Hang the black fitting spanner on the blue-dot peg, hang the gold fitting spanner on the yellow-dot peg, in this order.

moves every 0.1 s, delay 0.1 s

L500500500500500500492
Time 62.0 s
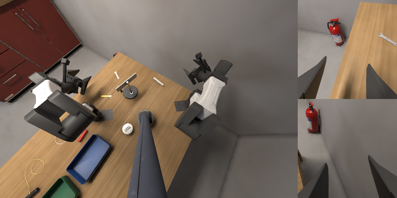C569 R563628359474557578575461554075 L403630342516568571587525457075

L512493500500505500500
L531482500499512501493
L547474500499518501500
L554472500499520501492
L553477500497520499500
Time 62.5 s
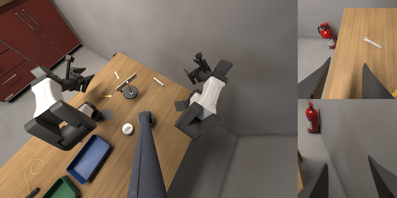C569 R563628359474557578575461554075 L415625342527569567578525443052

L552480500495520498492
L548481500495520498500
L545481500495520498500
L542483499496521498500
L538487497497521499500
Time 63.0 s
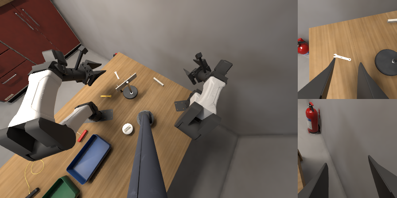C569 R563628359474557578575461554075 L438616342550571550555518419044

L533492495497519500500
L527496494498515500500
L520500494499511499500
L514504494499508499500
L509504496
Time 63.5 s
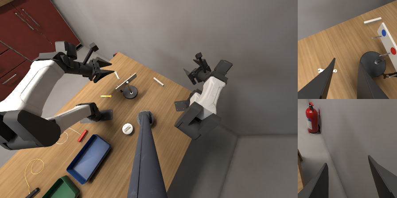C569 R563628359474557578575461554075 L451614339561572533534514407044

hold
hold
hold
L502504495499507504500
L503505491499513509497
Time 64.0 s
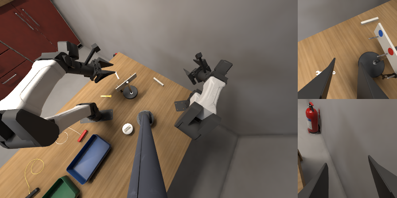C569 R563628359474557578575461554075 L452615339562572532531515406044

L501504490498518512500
L499502493500519512500
L498503494500519511500
L498505494499519510496
L498507493498520510500
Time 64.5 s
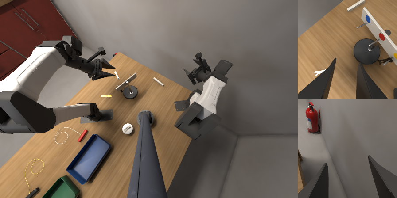C569 R563628359474557578575461554075 L452617334555583513502515401037

L497509492499520510500
L498511490499520509500
L498512488499520509497
L500515485497521509500
L501518481496521509500
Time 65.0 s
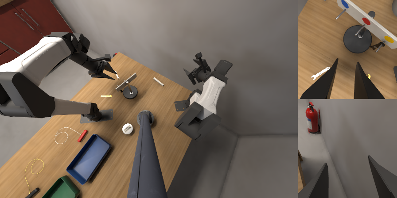C569 R563628359474557578575461554075 L452622329544590495470510405034

L502519480496521508500
L503517480497520507500
L504518479497521507500
L505518477496521507500
L505514483497517506500
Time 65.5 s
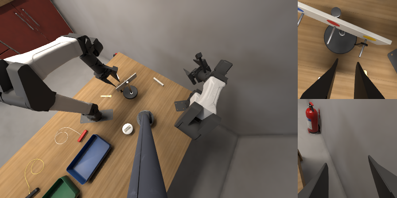C569 R563628359474557578575461554075 L453630321529593480440501420034

L505509489499513505500
L504506494499510504500
L503504496499507502500
hold
hold
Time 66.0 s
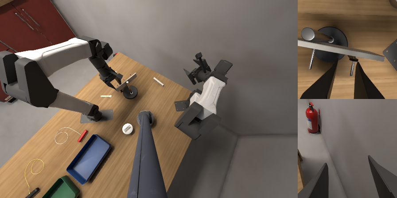C569 R563628359474557578575461554075 L456633316520594473428496431034

hold
L503502496502501501492
L506504491502500501500
L507504489
L505502491
L504501495
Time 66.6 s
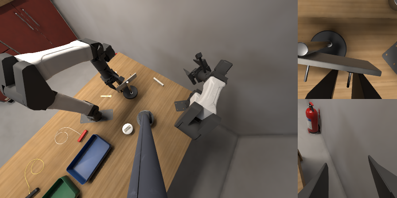C569 R563628359474557578575461554075 L458634314519595474428496431026

L502500497
hold
hold
L501501499501500499474
hold
hold
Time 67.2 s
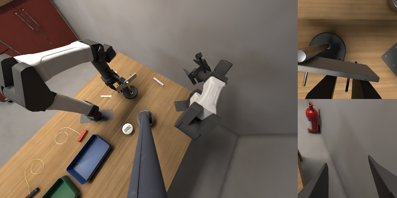C569 R563628359474557578575461554075 L458634313519595474427496431024

hold
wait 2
L496499503500500500500
L493498508
L490497511500501501500
L489497513
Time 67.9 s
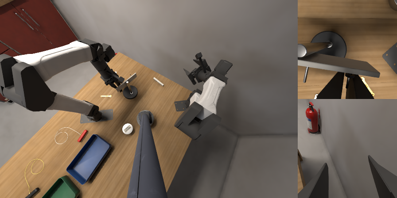C569 R563628359474557578575461554075 L457634314520595475428497431007

L489496517
L492496522502500499500
L504497532506500498500
L519498540510500498500
L529499544512500498500
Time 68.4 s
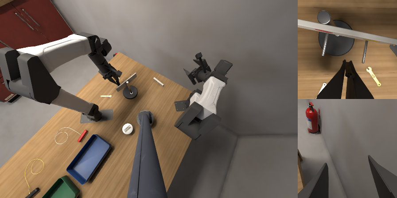C569 R563628359474557578575461554075 L455633324521595478427500431007

L535500541513501498500
L534501531511501498500
L529501521508501499500
L520501509505500499500
L512500502
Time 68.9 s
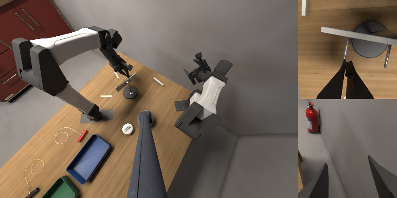C569 R563628359474557578575461554075 L469633338523597493427513433008

L506500500
hold
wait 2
L503502499499500500500
L506504498497500500500
L507505497
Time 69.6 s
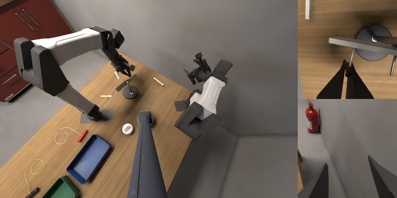C569 R563628359474557578575461554075 L471633338524597494427514433007

hold
L503502499499500500500
L503503500499500501500
L504503498499501501500
L504503498
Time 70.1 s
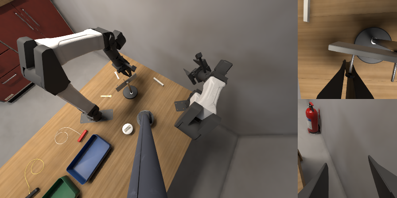C569 R563628359474557578575461554075 L472634337523597492426512433007

L504502498500501500500
hold
hold
L505497498500500498500
L506493497500500497500
L506492497500500496500
L507491497
L507490497
L507490497501500496500
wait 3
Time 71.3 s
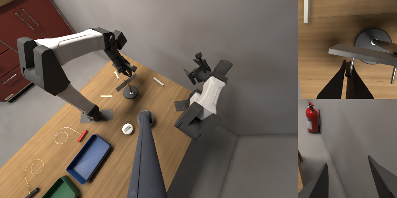C569 R563628359474557578575461554075 L473633336524597493426513434007

L504497498501501500500
L504500497502502502500
L505502496502502503500
L506501496501502502500
L506501496501502502500
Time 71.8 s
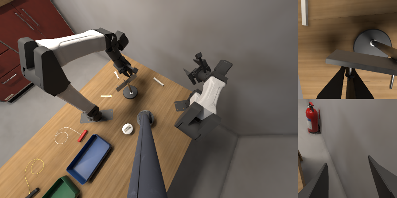C569 R563628359474557578575461554075 L474634335521598493424512436008

L505501497
hold
hold
hold
L502501501501500500518
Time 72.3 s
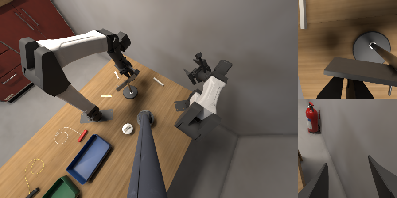C569 R563628359474557578575461554075 L475634334520598494423511438008

hold
hold
L500501500500499501500
hold
hold
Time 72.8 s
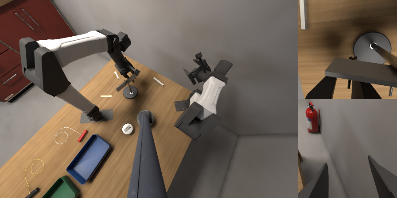C569 R563628359474557578575461554075 L475634334520598494423512438026

hold
L496500505500500500500
L491499511499501500500
L487497514500504500500
L485496517502507499500
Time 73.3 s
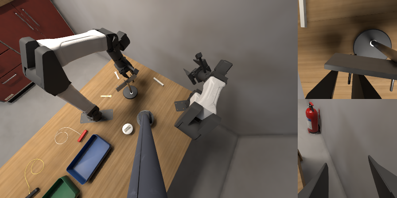C569 R563628359474557578575461554075 L473634336519598493422511438026

L486497516505512498500
L487498514507517497500
L486499510508520497500
L485499507508520496500
L485499505509520496500
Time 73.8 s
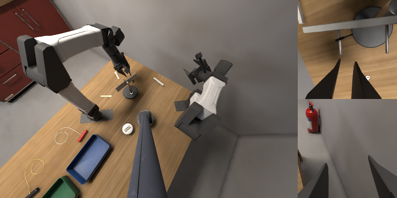C569 R563628359474557578575461554075 L466633341521598497411518459026

L485499503509520496500
L485500500509521497500
L485500498508520497500
L484501496508520496500
L482501494509520496503
